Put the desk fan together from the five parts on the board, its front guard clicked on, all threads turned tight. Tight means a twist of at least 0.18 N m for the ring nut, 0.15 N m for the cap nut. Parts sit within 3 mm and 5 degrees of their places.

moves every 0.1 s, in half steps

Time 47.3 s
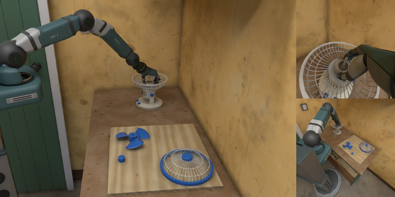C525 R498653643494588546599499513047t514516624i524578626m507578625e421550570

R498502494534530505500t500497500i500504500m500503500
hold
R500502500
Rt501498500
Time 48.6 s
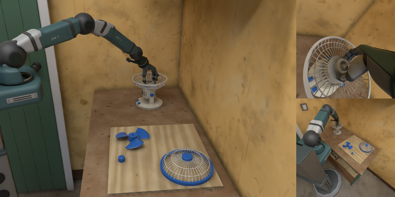C525 R497653644505600497571499571054t515512624i524581625m507581625e421554573

R487502503459408437500t500504500i500496500m500497500
R487504500471424438500i500498500m500498500
R489504499481448450500i500496500m500497500
R499502498495488488500t500503500i500499500m500499500
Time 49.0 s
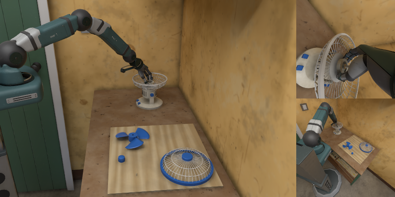C525 R497654644545589488527499596050t515514624i524579625m507579625e418550574

R507498502508526528500t500507499i500497500m500497499
R513496500523562554500t501509499m500496499
R514496498533584564500i499497500
R512498495544594560500t501510499i499495500m499496500
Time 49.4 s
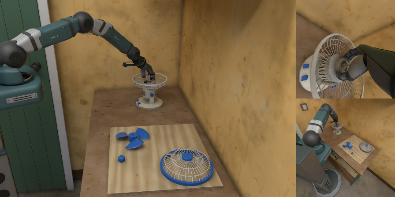C525 R497654643516598490556499583047t515516624i524578625m507578625e420554574

R509498492551596551500t501509499
R507500489561596540500
R504504486569590531500t501506500i500497500m500497500
R501504486565574521500t500502500i500499500m500499500
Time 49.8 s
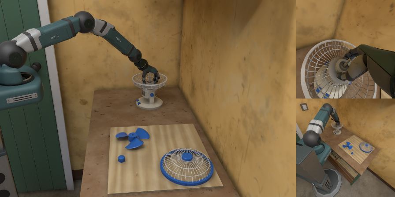C525 R498654643492595530596499530046t515516624i524577626m506577625e421551571

R500504487553552513500t500499500i500502500m500501500
R500502497513512502500t500497500i500504500m500503500
R501498504472474495500t500497500m500503500
R502496511442440484500
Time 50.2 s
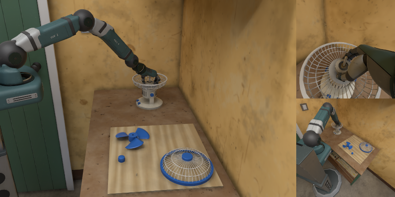C525 R498654643493590543599499517051t515514624i524581626m506580625e421550570

R500494513432418476500
R496496511436408465500
R492498509444404456500
R488500508452404444500
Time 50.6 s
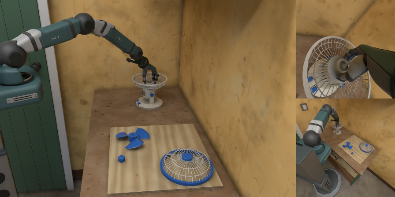C525 R498653643505600497570499571053t515513624i524581626m506581625e421554573

R485504505458408439500t500504500i500496500m500497500
R486504502469424439500t500505500i499498500m500498500
R490504501481448450500t500503500i500496500m500497500
R499502498495488488500t500503500i500499500
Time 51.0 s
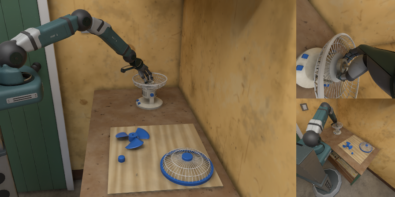C525 R497654644548587488524500597049t515515625i524579626m506579625e418550574

R506498500508528528500t500507499i500497499m500496499
R513496500523562554500t501509499i499496499m500495499
R513496497535584562500
R512496495545594559500t501509499i500496500m500495499
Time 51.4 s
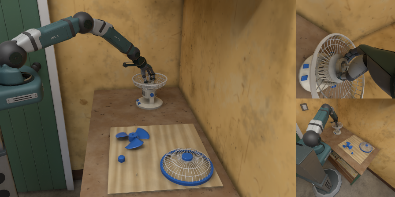C525 R497654644523597488549499587046t515516624i524577625m506578625e420554574

R509498492551596551500t501507499i500497500m500496499
R505500488561594540500t501506500i500498500m500497500
R502502487567590532500t501504500i500499500m500498500
R500504487566574522500t501501500m500499500
